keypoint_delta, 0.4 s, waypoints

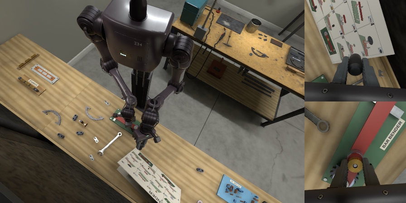R -46 1089 324, 0 100 0, -3 0 100, 26. L 33 857 129, -15 86 -49, -86 -36 -36, 23. Base. Camera 1967, 10 90 42, 99 -11 0

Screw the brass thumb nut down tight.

R500500501495499483505499513 L500500500507503503492497497 B500500500
